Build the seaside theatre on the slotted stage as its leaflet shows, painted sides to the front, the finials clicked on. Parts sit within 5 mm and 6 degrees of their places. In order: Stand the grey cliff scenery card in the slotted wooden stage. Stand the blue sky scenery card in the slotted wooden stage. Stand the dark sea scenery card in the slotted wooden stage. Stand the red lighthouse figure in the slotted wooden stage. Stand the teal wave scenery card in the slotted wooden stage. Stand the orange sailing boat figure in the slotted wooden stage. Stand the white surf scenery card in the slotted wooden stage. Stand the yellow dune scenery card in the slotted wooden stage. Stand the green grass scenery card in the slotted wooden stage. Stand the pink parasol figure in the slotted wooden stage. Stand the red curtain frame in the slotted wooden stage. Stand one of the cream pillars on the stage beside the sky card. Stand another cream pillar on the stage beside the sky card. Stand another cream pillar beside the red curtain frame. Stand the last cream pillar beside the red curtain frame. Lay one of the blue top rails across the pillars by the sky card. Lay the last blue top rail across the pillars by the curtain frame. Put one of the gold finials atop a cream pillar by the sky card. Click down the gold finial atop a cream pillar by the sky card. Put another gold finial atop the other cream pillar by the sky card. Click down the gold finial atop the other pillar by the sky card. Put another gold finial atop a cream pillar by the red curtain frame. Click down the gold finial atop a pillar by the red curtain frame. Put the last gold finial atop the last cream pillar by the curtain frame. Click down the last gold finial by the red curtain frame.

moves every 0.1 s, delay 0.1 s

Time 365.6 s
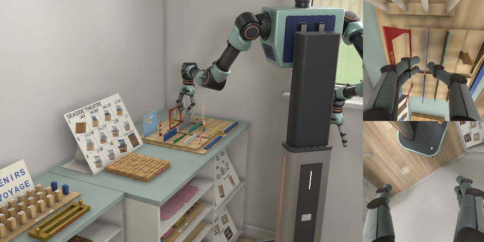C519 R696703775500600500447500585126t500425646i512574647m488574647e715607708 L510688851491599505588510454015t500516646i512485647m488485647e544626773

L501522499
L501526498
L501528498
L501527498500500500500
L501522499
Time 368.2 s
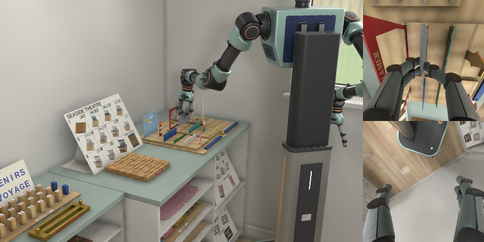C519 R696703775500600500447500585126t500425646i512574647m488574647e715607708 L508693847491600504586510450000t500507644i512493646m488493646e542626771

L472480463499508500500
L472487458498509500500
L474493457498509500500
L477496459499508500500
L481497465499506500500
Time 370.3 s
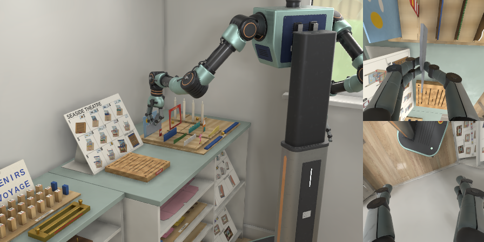C519 R676703793500600500427500568126t500425646i512574647m488574647e713607733 L466687783491600500590508456000t500507644i512493646m488493646e518620719

Lt500472481i500525485m500525485 B509508548
B506505531
B503502515
hold
hold
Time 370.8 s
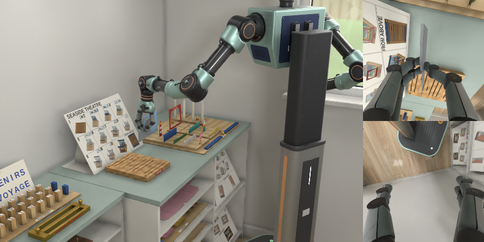C519 R668703799500600500420500560126t500425646i512574647m488574647e710607743 L459687767491600500594508466000t500507644i512493646m488493646e518620709

hold
hold
hold
hold
L496501493500501500500
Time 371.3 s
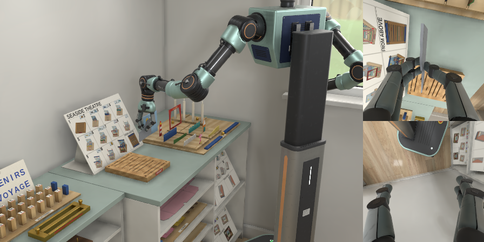C519 R668703798500600500420500560126t500425646i512574647m488574647e710607742 L460687767491600500594508466000t500507644i512493646m488493646e518620709

L491502484
L483505472499503501500
L478507464499505501500
L474509458499506501500
L473509457500506501500
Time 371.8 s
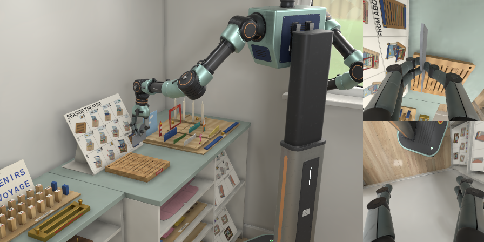C519 R668703798500600500420500560126t500425646i512574647m488574647e710607742 L450690753490600499591509459000t500507644i512493646m488493646e514614703

L473509457499506502500
L474508459499506502500
L480507467499505501500
L484504474
L492502487500501501500
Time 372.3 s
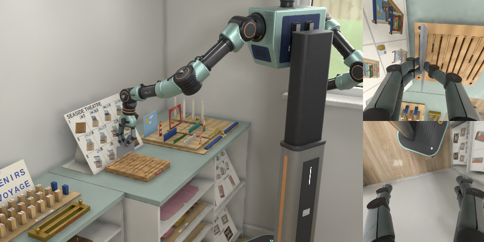C519 R668703798500600500420500560126t500425646i512574647m488574647e710607742 L438695734489599499587510451000t500507644i512493646m488493646e511609700

L497500495
hold
hold
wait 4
L502498501
hold
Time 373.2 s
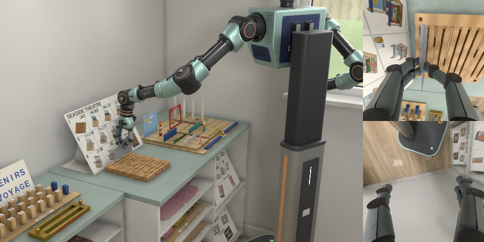C519 R668703798500600500420500560126t500425646i512574647m488574647e710607742 L437695733488599499587510451000t500507644i512493646m488493646e510609700

L501498501
hold
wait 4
L502500500
L503502499500501502500
L503504498
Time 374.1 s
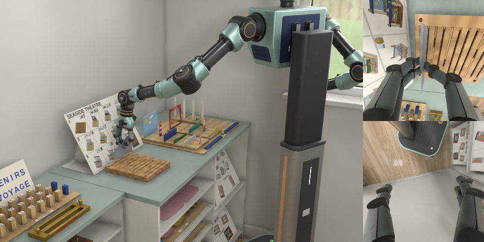C519 R668703798500600500420500560126t500425646i512574647m488574647e710607742 L437695733488599499587510451000t500507644i512493646m488493646e511609700

L502504499
L501505500t500472482i500526485m500526485
L501505500
L501505500
L501504500
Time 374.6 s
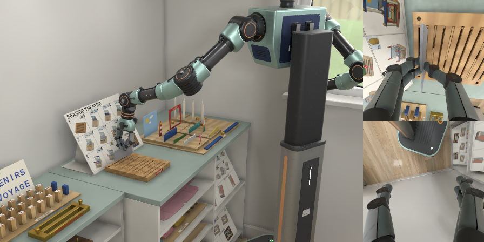C519 R668703798500600500420500560126t500425646i512574647m488574647e710607742 L437698732486599499586512450000t500507644i512493646m488493646e512610701

L501504501
L501504500
L501505500
L502504501
L503503503
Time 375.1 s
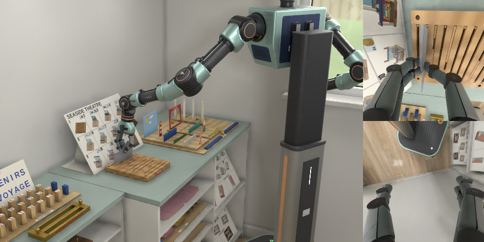C519 R668703798500600500420500560126t500425646i512574647m488574647e710607742 L437701732486599499586512451000t500507644i512493646m488493646e512612703

L502502502501500500500
L501502500503500500500
L500503499504500499500
L500504498503500498500
L500504499502500498500
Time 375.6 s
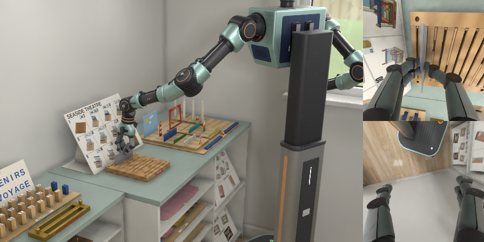C519 R668703798500600500420500560126t500425646i512574647m488574647e710607742 L437703732487599503586513451000t500507644i512493646m488493646e512612704

L500504499502500499500
L501503499
hold
hold
L501499500t500476486i500522488m500522488
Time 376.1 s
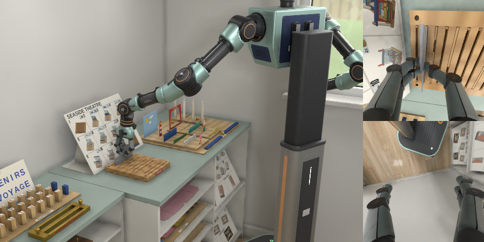C519 R668703798500600500420500560126t500425646i512574647m488574647e710607742 L437705732489599506587513451000t500507644i512493646m488493646e511612706

Lt500489495i500510496m500510496
Lt500501500i500499500m500499500
Lt500502500i500498500m500498500
Lt500503500i500497500m500497500
Lt500503500i500497500m500497500
Lt500506500i500494500m500494500
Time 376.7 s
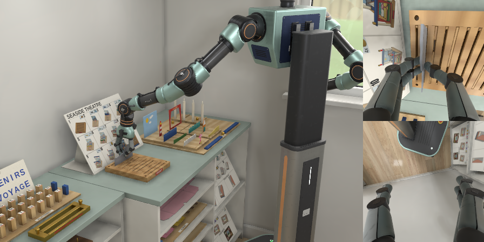C519 R668703798500600500420500560126t500425646i512574647m488574647e710607742 L437705732489599505587512451003t500510645i512490647m488490647e511612706

Li500495500m500495500
Li500497500
hold
hold
L501490500
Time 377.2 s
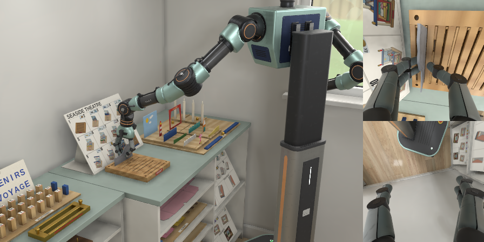C519 R668703798500600500420500560126t500425646i512574647m488574647e710607742 L437705732489599505587512451013t500516645i512486647m488485647e511612706

L500478500
L500469499500500500500
L501467501
L504472507
L507480517
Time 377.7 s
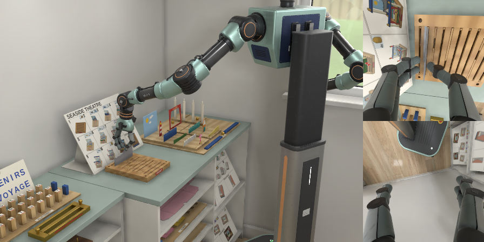C519 R668703798500600500420500560126t500425646i512574647m488574647e710607742 L437693732488599505587513452013t500516645i512486647m488485647e510606696

L511486532500499499500
L514488545
L516489553
L517489556
L517489557
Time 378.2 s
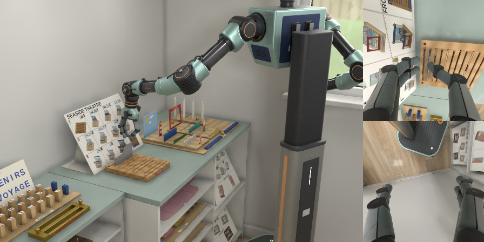C519 R668703798500600500420500560126t500425646i512574647m488574647e710607742 L443687752489599505587512452013t500516645i512486647m488485647e511611704

L517490557500499499500
L517491557
L516491557
L516491557
L517491556
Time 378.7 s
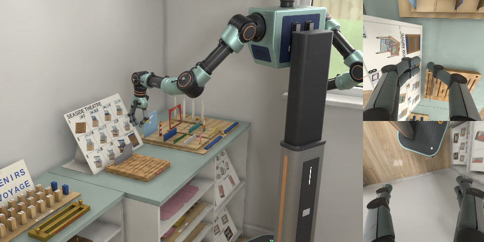C519 R668703799500600500420500560126t500425646i512574647m488574647e710607742 L451682782490599505588511453013t500516645i512486647m488485647e515620727

L518491557500499500500
L517491556
L516492556
L517493556500500499500
L515494548
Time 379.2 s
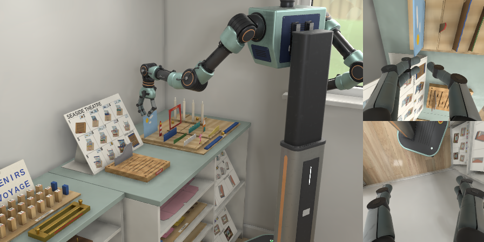C519 R668703799500600500420500560126t500425646i512574647m488574647e710607742 L460678812491599505588510454013t500516645i512486647m488485647e521618754

L511495536
L507497521
L504498508
L501499500
L500499499
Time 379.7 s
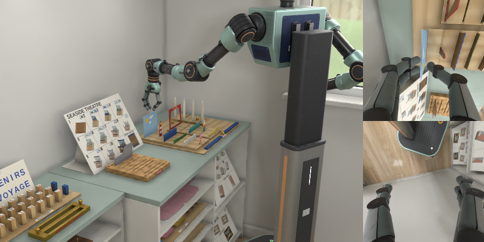C519 R668703799500600500420500560126t500425646i512574647m488574647e710607742 L464677825491600505588510454013t500516645i512486647m488485647e522614764

hold
hold
hold
hold
hold
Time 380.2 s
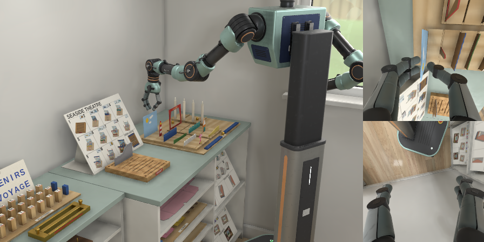C519 R668703799500600500420500560126t500425646i512574647m488574647e710607742 L464677826491600505588510454013t500516645i512486647m488485647e522614764

L500499497
hold
hold
hold
L501504500t500504501i500496500m500496500
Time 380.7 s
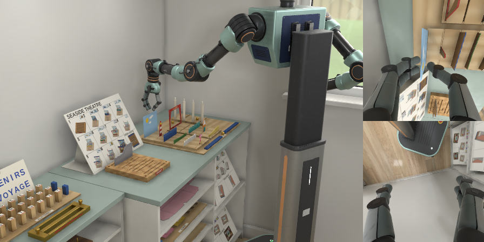C519 R668703799500600500420500560126t500425646i512574647m488574647e710607742 L464677825491600505588510454013t500516645i512486647m488485647e522614763

L501511500
L501517499t500503500m500497500
L501519499
L501516500
L501511500
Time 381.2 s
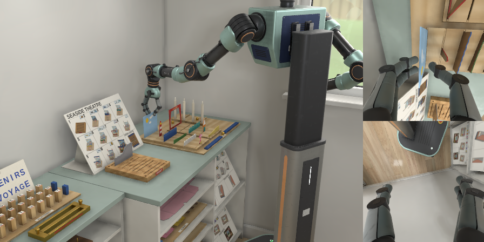C519 R668703799500600500420500560126t500425646i512574647m488574647e710607742 L464686825492600505588510454021t500519645i512482647m488482647e522613765

hold
L501501499
hold
L501499499
Lt500496500i500505500m500505500
hold
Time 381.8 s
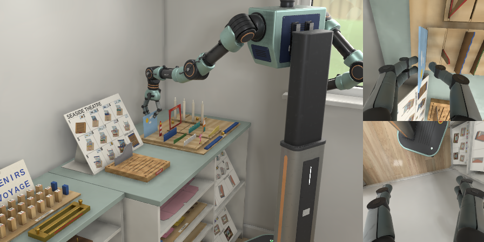C519 R668703799500600500420500560126t500425646i512574647m488574647e710607742 L464687825491600505588510454021t500519645i512482647m488482647e522612766

Lt500496500i500505500m500506500
Lt500496501i500506500m500506500
Lt500496501i500506500m500506500
Lt500495500i500506500m500506500
Lt500494500i500506500m500506500
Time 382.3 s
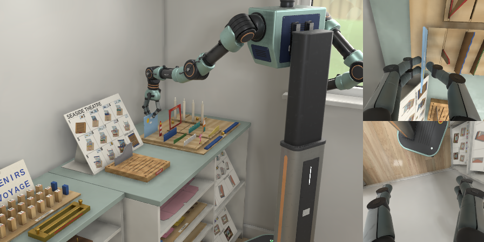C519 R668703799500600500420500560126t500425646i512574647m488574647e710607742 L464687825491600505588510454006t500513646i512490647m488490647e522612766

Lt500494500i500505500
Lt500494498i500505498m500505498
Lt500483490i500514492m500514492
Lt500472481i500523486m500523486
L501494500t500470479i500525485m500525485
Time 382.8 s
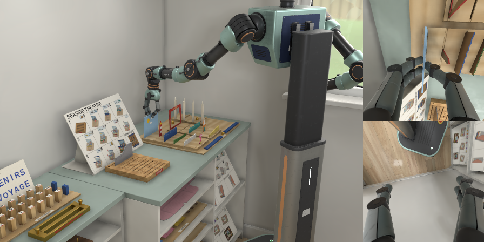C519 R668703799500600500420500560126t500425646i512574647m488574647e710607742 L464687825491600505588510454000t500509645i512494646m488494647e522612766

L501489500t500470480
L501482499
L500477497
L498480491
L496486482499500500500
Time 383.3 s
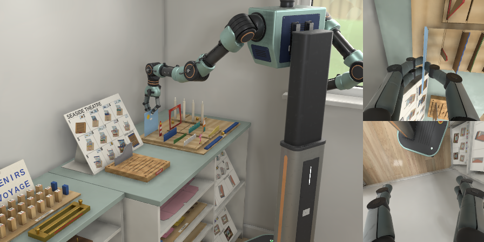C519 R668703799500600500420500560126t500425646i512574647m488574647e710607742 L463680825491599505588510454000t500508645i512494646m488494646e522614763

L491493467498499500500
L487496455498499500500
L483498447498500499500
L482498445498500499500
L481499444
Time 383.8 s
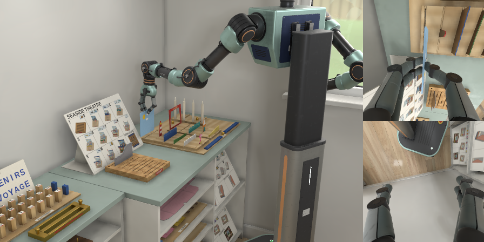C519 R668703799500600500420500560126t500425646i512574647m488574647e710607742 L457677804492600502588508454000t500508645i512494646m488494646e517619744

L481499446498500500500
L480498446
L480498446
L480499445499501501500
L481499446
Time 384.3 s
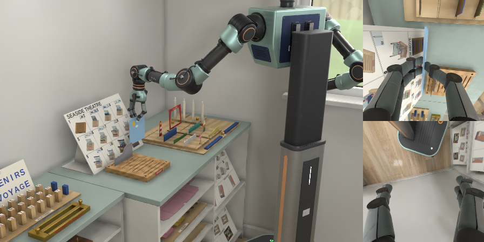C519 R668703799500600500420500560126t500425646i512574647m488574647e710607742 L446677776492600500588507454000t500508645i512494646m488494646e511615722

L482498445499501502500
L482497446500501502500
L483499446500501502500
L485501448500501501500
L490503456500501501500
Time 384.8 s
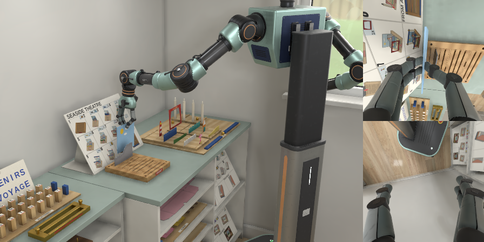C519 R668703798500600500420500560126t500425646i512574647m488574647e710607742 L436677748489599499587510452000t500508645i512494646m488494646e507605702

L494504467
L498503482
L500501493
L501499499
hold
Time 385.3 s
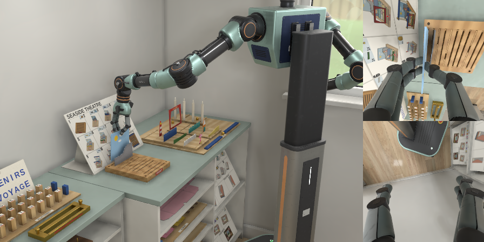C519 R668703798500600500420500560126t500425646i512574647m488574647e710607742 L433679736488599500587510451000t500508645i512494646m488494646e506601696

hold
hold
hold
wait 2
L501498501
hold
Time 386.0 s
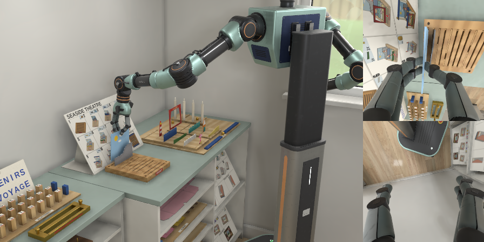C519 R668703798500600500420500560126t500425646i512574647m488574647e710607742 L433679736488599499587510451000t500508645i512494646m488494646e506601697

L501499501
hold
hold
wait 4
L501500499
L500503498500501500500
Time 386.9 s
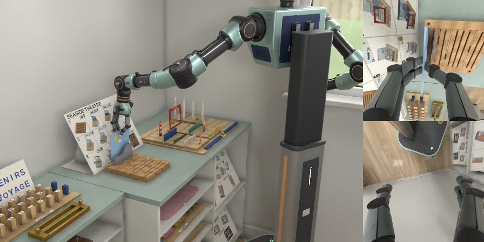C519 R668703798500600500420500560126t500425646i512574647m488574647e710607742 L433679736488599499587510451000t500508645i512494646m488494646e506601697

L500504499
L501504500
L501504500
L501504500
L502503502
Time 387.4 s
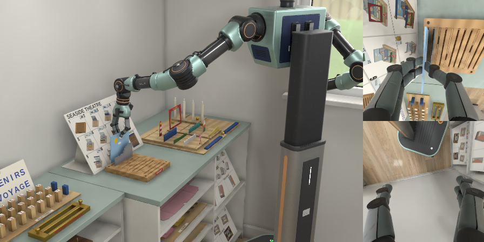C519 R668703798500600500420500560126t500425646i512574647m488574647e710607742 L433682735488599499586510450000t500508645i512494646m488494646e507603698

L503501504
L503500505
L503500504
L502501501502500500500
L500501498503500499500
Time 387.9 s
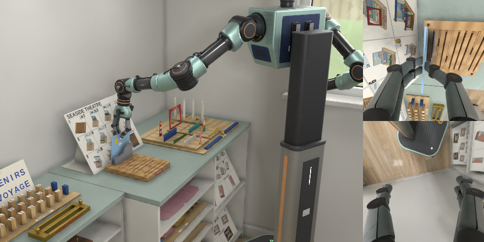C519 R668703798500600500420500560126t500425646i512574647m488574647e710607742 L434684737488599500586510451000t500508645i512494646m488494646e507604699

L499502496503500498500
L499502497503500498500
L500503497502500499500
L500502498502500499500
L500502498
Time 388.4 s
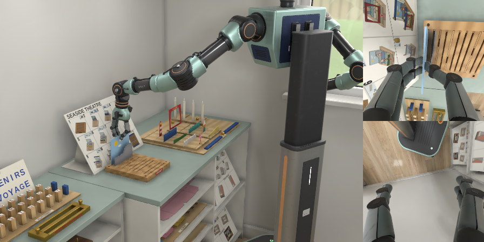C519 R668703798500600500420500560126t500425646i512574647m488574647e710607742 L433685735491599505587510451000t500508645i512494646m488494646e507604700

L500502498
L500502498501500500500
hold
L501499500
hold
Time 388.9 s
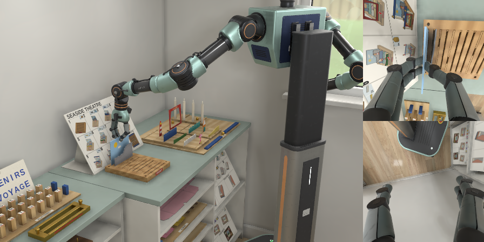C519 R668703798500600500420500560126t500425646i512574647m488574647e710607742 L432686734491599506587511451000t500508645i512494646m488494646e507604700

hold
Lt500481490i500516492m500516492
Lt500497499i500503499m500503499
Lt500501500i500499500m500499500
L501499500t500502500i500498500m500498500
Lt500503500i500497500m500497500
Lt500505500i500493500m500493500
Lt500506500
Lt500503500
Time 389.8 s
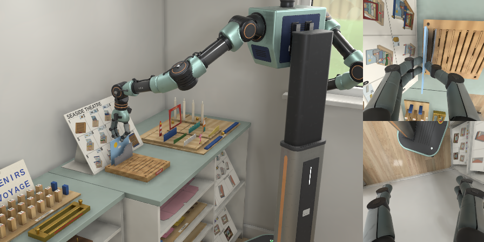C519 R668703798500600500420500560126t500425646i512574647m488574647e710607742 L432687734491599506587510451008t500513645i512489647m488489647e507604700

hold
hold
L501495500
L501485500
L503479503
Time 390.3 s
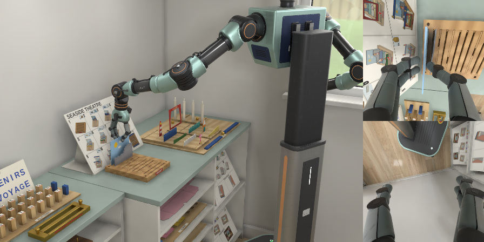C519 R668703798500600500420500560126t500425646i512574647m488574647e710607742 L432685734491599506587511451013t500515645i512485647m488485647e506603699

L507482508
L513487517
L520491529500500501500
L526495537
L530498542500500501500
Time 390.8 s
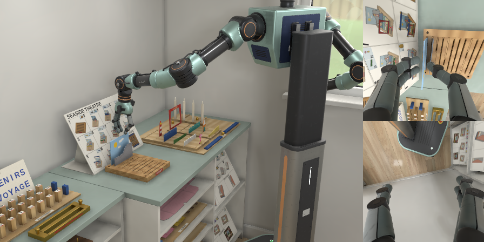C519 R668703798500600500420500560126t500425646i512574647m488574647e710607742 L438678743490599506587511451013t500515645i512485647m488485647e508602696

L532502544
L532506543500499501500
L533509544
L533510542
L533511541
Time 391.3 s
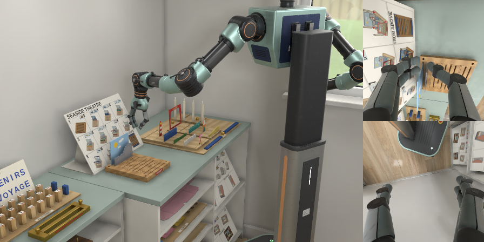C519 R668703798500600500420500560126t500425646i512574647m488574647e710607742 L454681765489599506587512452013t500515645i512485647m488485647e515616705

L533513542
L532513542499499500500
L532512541
L533512541500499499500
L534513541
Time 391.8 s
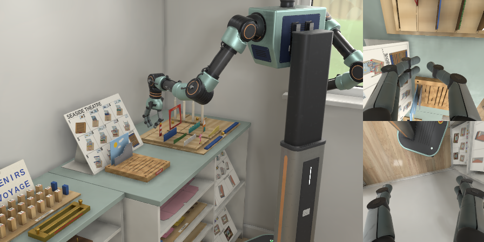C519 R668703799500600500420500560126t500425646i512574647m488574647e710607742 L471688787489599505587512453013t500515645i512485647m488485647e528629724

L533513541500499499500
L531512539
L529511537
L524509530
L517506520
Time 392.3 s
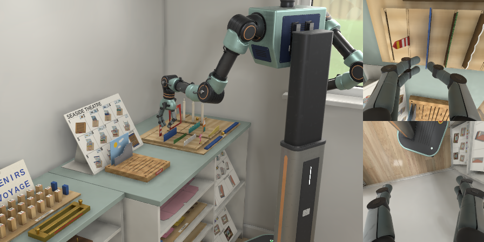C519 R668703799500600500420500560126t500425646i512574647m488574647e710607742 L487695807491599505588510454013t500515645i512485647m488485647e540633742

L509503509
L503500503
hold
hold
hold
